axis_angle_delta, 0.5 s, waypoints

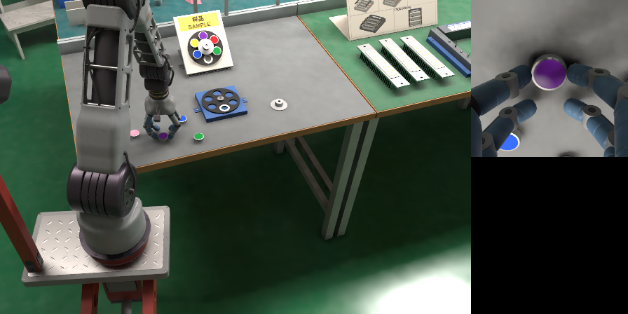R 719 -104 21, 0 0 -100, 6 100 0, 30, tips 18 -23 147, 18 24 147, -18 21 146, -18 -21 146. Base. Camera -435 -231 1084, 69 -6 -72, -8 -100 1

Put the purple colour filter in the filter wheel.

position: 4.5 -4.1 4.6; rotation: -0.01 -0.03 -1.00 1.3; gripper: 1.4; thumb: 0.0 0.6 -0.2; index: 0.0 -0.8 -0.2; middle: 0.0 -0.5 -0.1; ring: 0.0 0.5 -0.1
base: 0.0 0.0 0.0
